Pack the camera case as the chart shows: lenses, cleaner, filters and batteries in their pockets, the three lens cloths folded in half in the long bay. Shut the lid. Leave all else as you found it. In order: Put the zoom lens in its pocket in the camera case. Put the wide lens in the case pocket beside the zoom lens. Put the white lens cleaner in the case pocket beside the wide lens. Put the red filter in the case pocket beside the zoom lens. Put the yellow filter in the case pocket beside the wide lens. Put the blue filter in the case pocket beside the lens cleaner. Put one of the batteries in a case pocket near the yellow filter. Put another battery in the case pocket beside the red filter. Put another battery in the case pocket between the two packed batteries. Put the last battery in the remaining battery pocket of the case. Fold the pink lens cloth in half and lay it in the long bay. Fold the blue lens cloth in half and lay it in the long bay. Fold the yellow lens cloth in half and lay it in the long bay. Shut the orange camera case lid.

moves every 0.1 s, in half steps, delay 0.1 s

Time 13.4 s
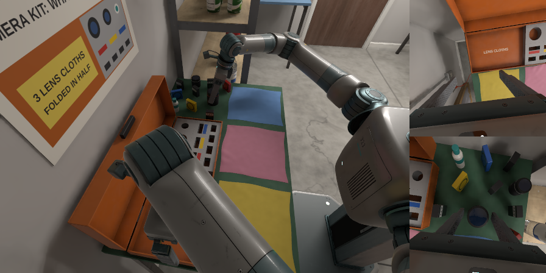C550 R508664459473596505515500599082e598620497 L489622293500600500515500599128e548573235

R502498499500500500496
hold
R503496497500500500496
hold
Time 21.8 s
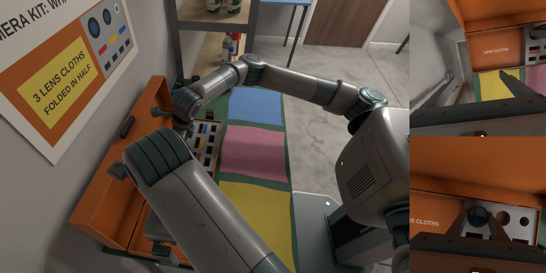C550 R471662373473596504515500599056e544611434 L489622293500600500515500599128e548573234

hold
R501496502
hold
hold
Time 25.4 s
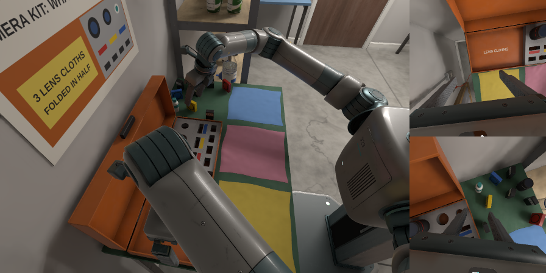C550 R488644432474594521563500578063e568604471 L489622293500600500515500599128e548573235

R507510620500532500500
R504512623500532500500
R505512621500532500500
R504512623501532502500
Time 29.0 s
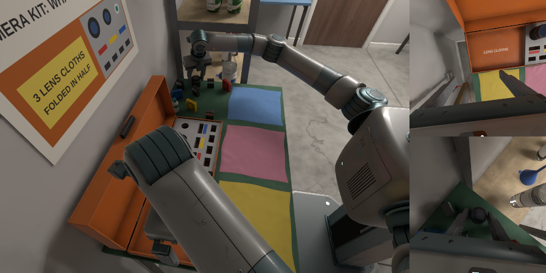C550 R486667495488594532593500535057e578617484 L489622293500600500515500599128e548573235

hold
R502498499500500500497
hold
R502498499501500502497
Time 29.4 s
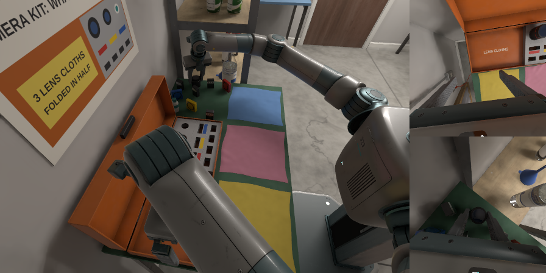C550 R486667495488594532593500536051e578617484 L489622293500600500515500599128e548573235

hold
R502498499500500500497
R502496499500500500500
R502496499500500500497
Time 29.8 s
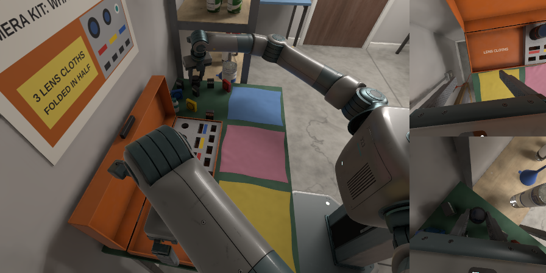C550 R486667495488594532594500535046e579617484 L489622293500600500515500599128e548573235

R503490497
R505480496500500500497
R505466493
R507452492500500500497
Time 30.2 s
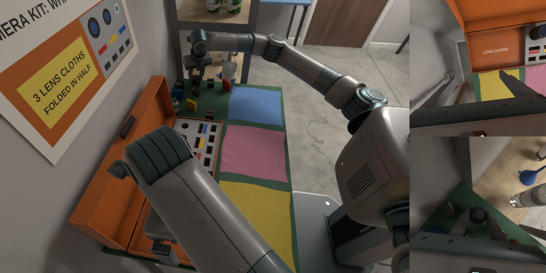C550 R487665495488594532593500535046e579616484 L489622293500600500515500599128e548573235

R507438489
R508430488
R509424485501498502500
R508428481
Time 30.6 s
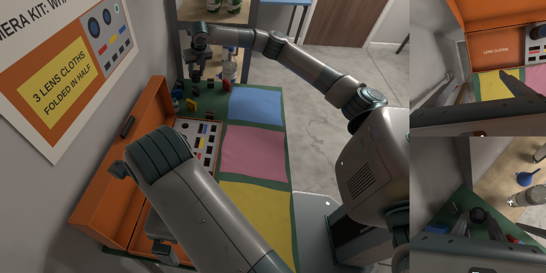C550 R487656493488594532593500536046e578613483 L489622293500600500515500599128e548573235

R508436468500496500500
R506448449500492500500
R504462425500488500500
R502474406500484500500e487482484
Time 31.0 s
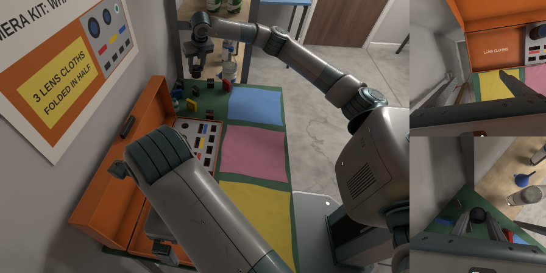C550 R488647488487594531592500538046e578608482 L489622293500600500515500599128e548573235

R500484392500482500500
R501490383500482500500
R500492379500482500500e476480473
R499494378500480500500e475474469
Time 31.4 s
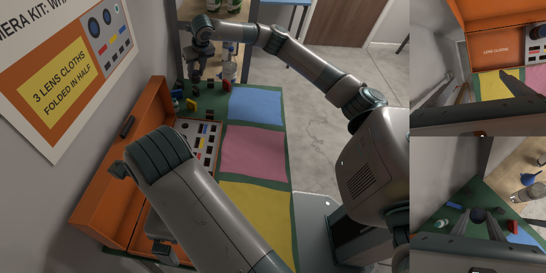C550 R488645471483594530588501547046e576605480 L489622293500600500515500599128e548573235

R499494378500480500500e472474466
R499494378499480498500
R498494376499480498500
R495496379499480498500
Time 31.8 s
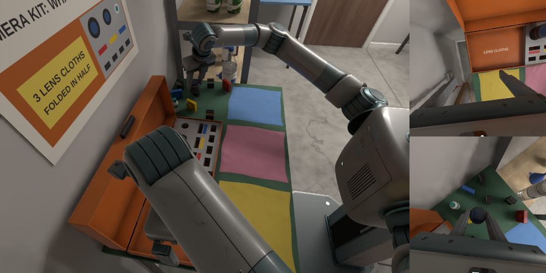C550 R487644452480594529583500556046e573601475 L489622293500600500515500599128e548573235

R492496378500480500500
R488498379500482500500
R480500380500482500500
R476502381500482500500
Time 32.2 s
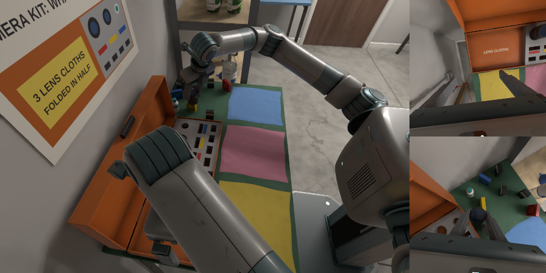C550 R486644433478594527576500565046e567600468 L489622293500600500515500599128e548573235

R473504380498482501500
R473504383498482501500
R474506385498482501500
R475508392500484500500
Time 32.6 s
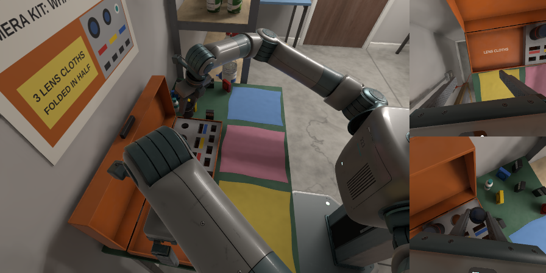C550 R481645414475594524570500572046e559599457 L489622293500600500515500599128e548573235

R476514406500486500500
R477520424500488500500
R480530447
R485536466
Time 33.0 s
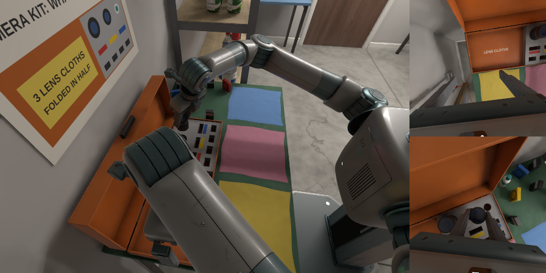C550 R477648399474594522564499577046e552600446 L489622293500600500515500599128e548573235

R488538482
R491534489
R495526494
R497518497
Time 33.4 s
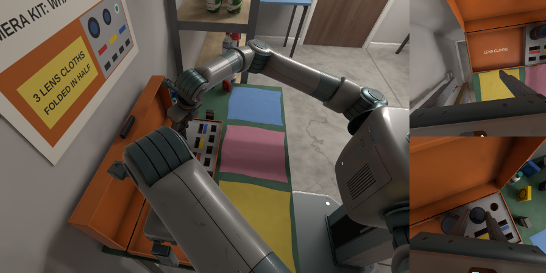C550 R475654395474594522563500578046e550603443 L489622293500600500515500599128e548573235

hold
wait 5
R503498503
hold
hold
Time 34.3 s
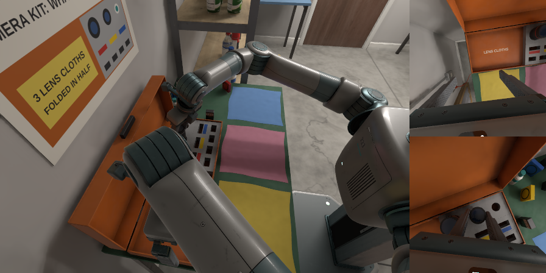C550 R474656395474594522563500578046e549604442 L489622293500600500515500599128e548573234

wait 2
R504498502
R504502502
R504506502
R503510500
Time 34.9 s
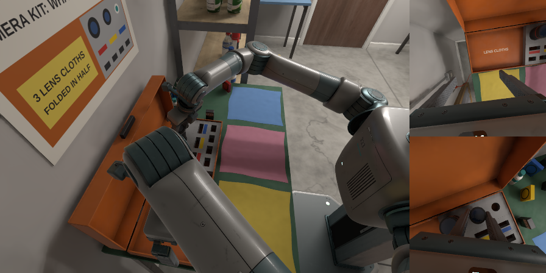C550 R474656395474594522563500578046e549605443 L489622293500600500515500599128e548573234

R503512500
R503512500
R503512500
R503512500
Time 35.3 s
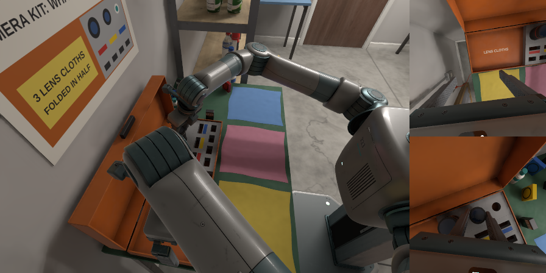C550 R474658395474594522563500578046e549606443 L489622293500600500515500599128e548573234

R503514500
R503514500
R503514500
R503512500
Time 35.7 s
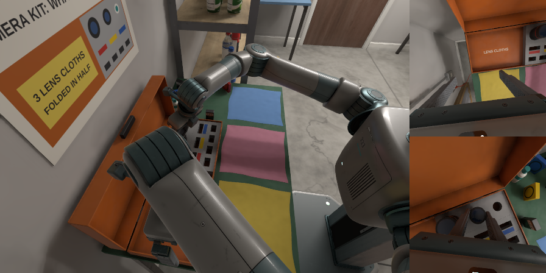C550 R474661395474594522563500578046e549607443 L489622293500600500515500599128e548573234

R503512500
R501512502
R501512502
R501512502
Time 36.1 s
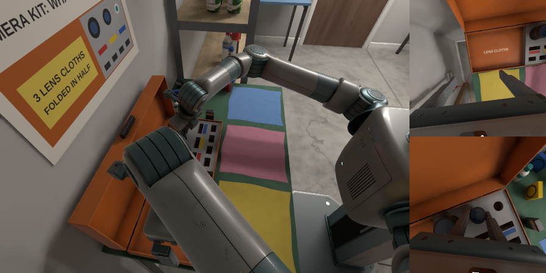C550 R474664395474594522563500578046e549608444 L489622293500600500515500599128e548573234

R503512500
R503512500
hold
R503496500
